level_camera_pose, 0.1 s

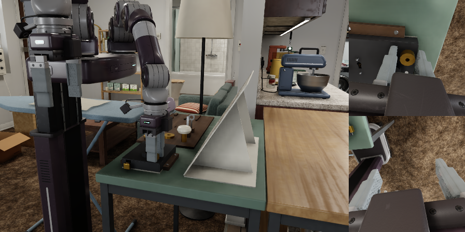R -233 104 565, 1 100 1, -20 1 -98, 94. L -50 305 738, 0 100 -1, -39 -1 -92, 33. Base. Camera 352, 0 25 97, 100 -1 0
R442526391501600501480501402094 L487576434500600499461499408033 B500500500

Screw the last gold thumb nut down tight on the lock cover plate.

L488576434499600499505499400033
